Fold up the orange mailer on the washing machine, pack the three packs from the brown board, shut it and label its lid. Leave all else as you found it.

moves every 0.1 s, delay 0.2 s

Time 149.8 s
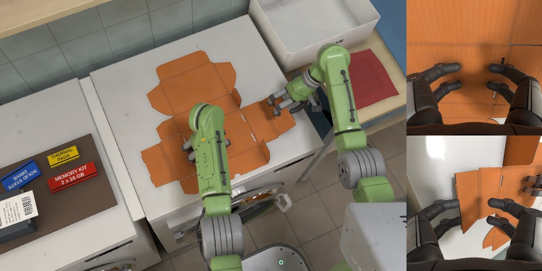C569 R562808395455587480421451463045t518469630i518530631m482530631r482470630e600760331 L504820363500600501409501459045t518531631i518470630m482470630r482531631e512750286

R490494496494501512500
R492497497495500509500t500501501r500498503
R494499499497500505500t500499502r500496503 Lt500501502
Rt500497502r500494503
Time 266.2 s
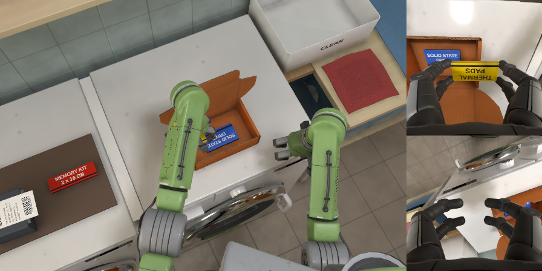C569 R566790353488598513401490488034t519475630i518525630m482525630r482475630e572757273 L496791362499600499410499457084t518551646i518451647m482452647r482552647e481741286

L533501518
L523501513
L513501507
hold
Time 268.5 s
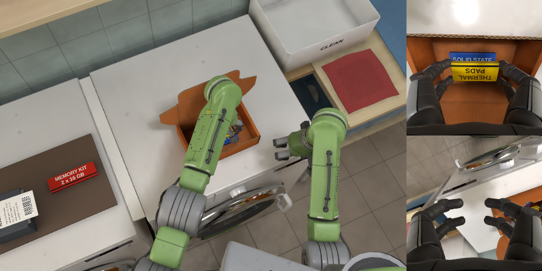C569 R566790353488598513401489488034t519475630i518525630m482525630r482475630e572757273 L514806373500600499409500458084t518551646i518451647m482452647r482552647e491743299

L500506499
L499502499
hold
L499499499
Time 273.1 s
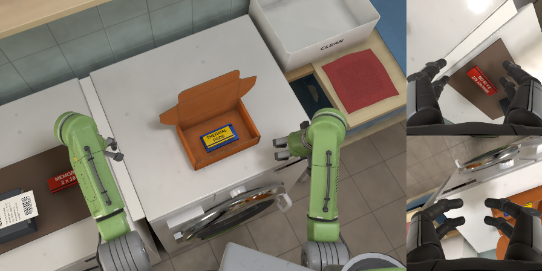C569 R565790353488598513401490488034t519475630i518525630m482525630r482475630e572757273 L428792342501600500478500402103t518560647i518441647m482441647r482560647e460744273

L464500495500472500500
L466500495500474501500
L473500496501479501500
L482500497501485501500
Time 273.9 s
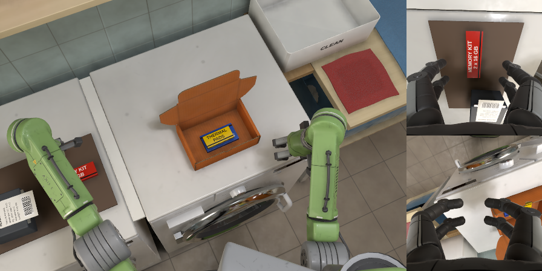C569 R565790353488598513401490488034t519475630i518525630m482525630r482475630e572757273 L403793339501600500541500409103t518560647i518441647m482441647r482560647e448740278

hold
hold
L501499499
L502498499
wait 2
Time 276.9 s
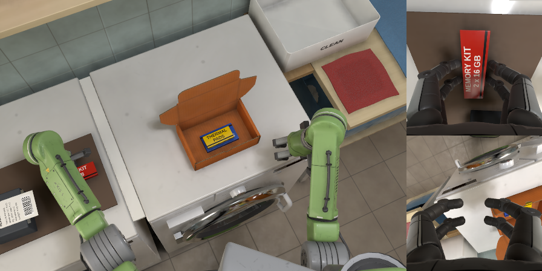C569 R565790353488598513401490488034t519475630i518525630m482525630r482475630e572757273 L404814339500600500541500409048t518532647i518468647m482468647r482532647e449750277

Lt500498500i500501500m500501500r500499500
Lt500496499i500505499m500505499r500495499
Lt500493498i500511497m500511497r500490497
Lt500490497i500515496m500515496r500486496
L501497499
L501494499m500513497
L502485499i500513497
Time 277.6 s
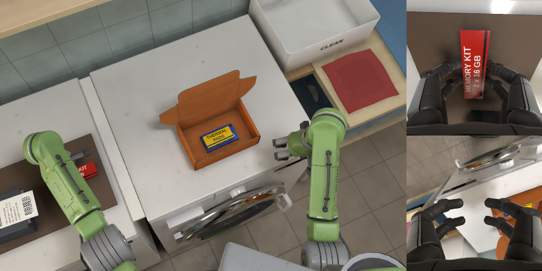C569 R565790353488598513401490488034t519475630i518525630m482525630r482475630e572757273 L404814339500600500541500409040t518528646i518472646m482472646r482528646e449750277

L504475499
L509465500
L516459500e506488500
L527460501e510495499
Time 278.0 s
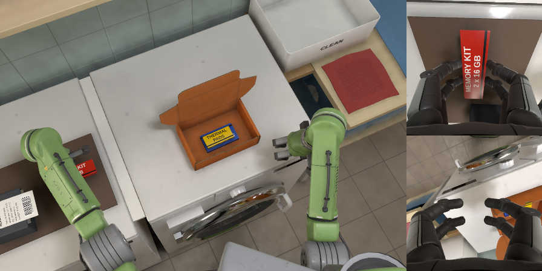C569 R565790353488598513401490488034t519475630i518525630m482525630r482475630e572757273 L405807339500600500541500409040t518528646i518472646m482472646r482528646e450748277

L537468502
L545479503
L551489503
L555496503
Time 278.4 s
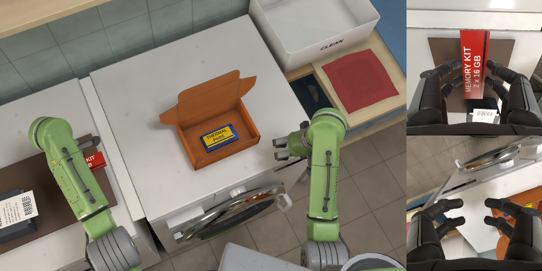C569 R565790353488598513401490488034t519475630i518525630m482525630r482475630e572757273 L417792341499600500541501409040t518528646i518472646m482472646r482528646e454744275

L556499503500499499500
L556500503
L557500503
L556500505
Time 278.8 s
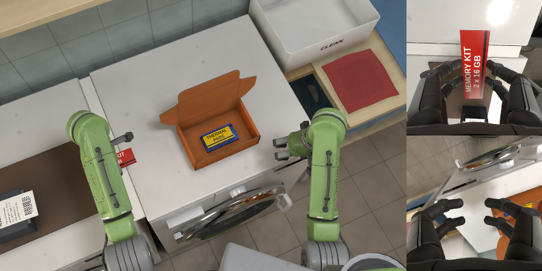C569 R565790353488598513401490488034t519475630i518525630m482525630r482475630e572757273 L439790342499600500542501409040t518528646i518472646m482472646r482528646e463746272

L556501507
L554500511
L552500516
L551500520
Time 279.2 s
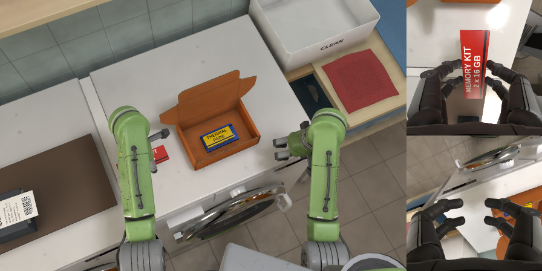C569 R565790353488598513401490488034t519475630i518525630m482525630r482475630e572757273 L462791345499600500542500409040t518528646i518472646m482472646r482528646e470748271

L550500523
L550500524
L550500524
L549499523
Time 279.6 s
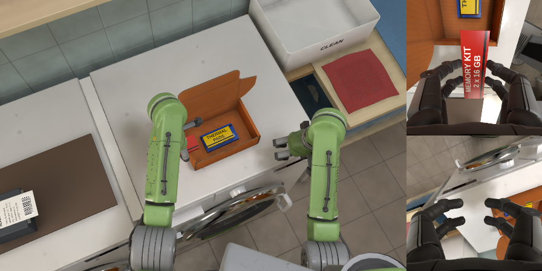C569 R565790353488598513401490488034t519475630i518525630m482525630r482475630e572757273 L483791355500600500542500409040t518528646i518472646m482472646r482528646e476745278

L547499523
L543500523
L537501523
L527501518
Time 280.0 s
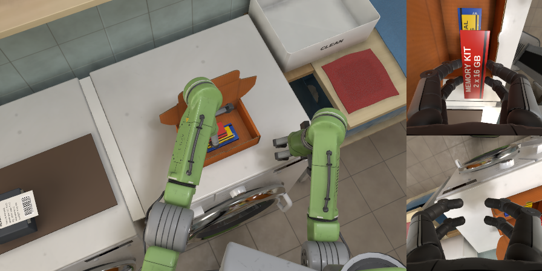C569 R566790353488598513401490488034t519475630i518525630m482525630r482475630e572757273 L503791365500600499542500409040t518527646i518472646m482472646r482528646e484741290

L517500512
L507500506
hold
hold
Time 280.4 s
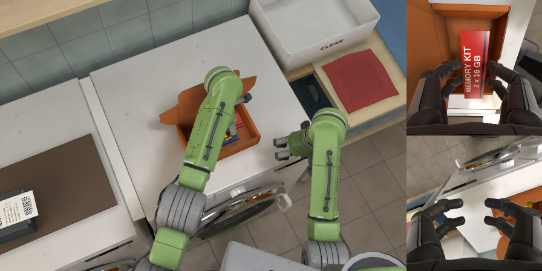C569 R566790353488598513401489488034t519475630i518525630m482525630r482475630e572757273 L514792372500600499542500409040t518527646i518472646m482472646r482528646e490738298

hold
hold
hold
hold
L498499499
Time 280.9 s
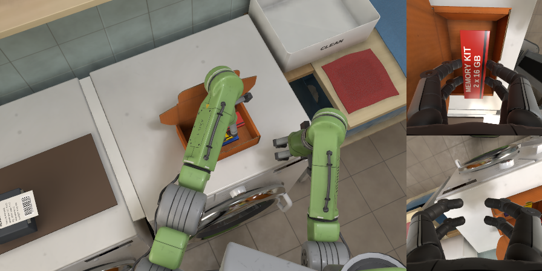C569 R566790353488598513401489488034t519475630i518525630m482525630r482475630e572757273 L514792372500600500542500409040t518527646i518472646m482472646r482528646e491738299

hold
hold
hold
L499505499
L499511499
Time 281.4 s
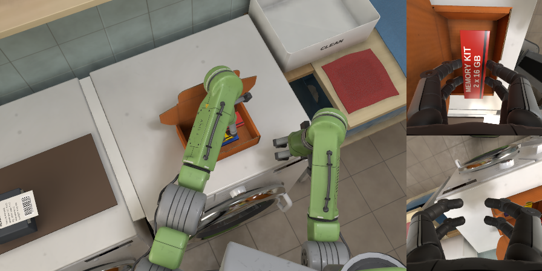C569 R566790353488598513401489488034t519475630i518525630m482525630r482475630e572757273 L514792372500600500542500409040t518527646i518472646m482472646r482528646e490738299

L499518498
L499522498
L500524498
L500523499
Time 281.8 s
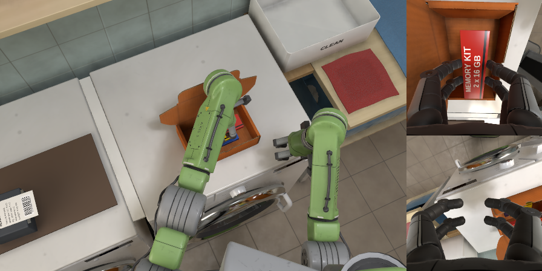C569 R566790353488598513401489488034t519475630i518525630m482525630r482475630e572757273 L513798372500600500542500409040t518527646i518472646m482472646r482528646e490740299

L500518499
L499512499
L499508499
L500505499
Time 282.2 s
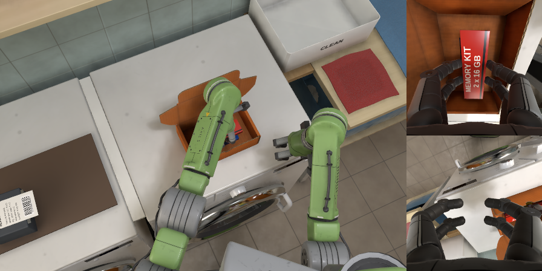C569 R566790353488598513401489488034t519475630i518525630m482525630r482475630e572757273 L514807372500600500542500409040t518527646i518472646m482472646r482528646e490745299

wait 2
L499499499
hold
Lt500494498i500510497m500510497r500491498
Lt500498499i500503499m500503499r500497499
Lt500501500i500499500m500499500r500501500
Lt500501500m500499500r500501500
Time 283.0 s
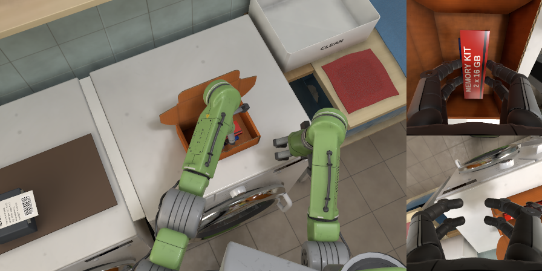C569 R566790353488598513401489488034t519475630i518525630m482525630r482475630e572757273 L514809372500600500542500409040t518528646i518472646m482472646r482528646e490746298

Lt500502500i500498500m500498500r500502500
Lt500502500i500498500m500498500r500502500
Lt500506500i500494500m500494500r500506500
Lt500507500i500493500m500493500r500507500
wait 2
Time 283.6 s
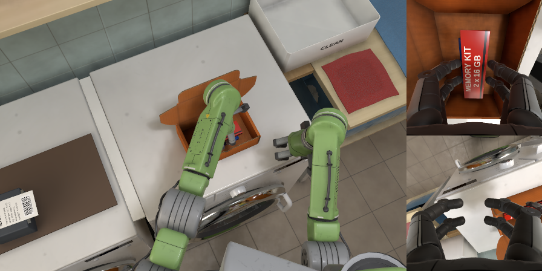C569 R566790353488598513401489488034t519475630i518525630m482525630r482475630e572757273 L514809372500600500542500409050t518533646i518467646m482467646r482533646e490746298

Lt500502500
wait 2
L499495498
L499490498
L499480495
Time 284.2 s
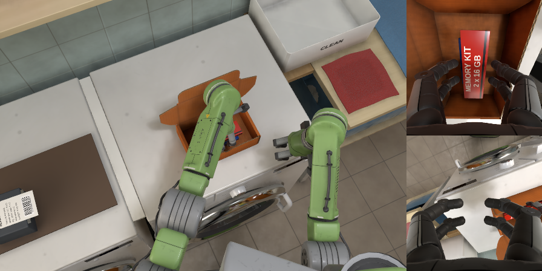C569 R566790353488598513401489488034t519475630i518525630m482525630r482475630e572757273 L514808372500600500542500409059t518538646i518463646m482463646r482537646e490746298

L498471492501499498500
L490466486502499495500
L479466480503500491500
L466471476505500487500
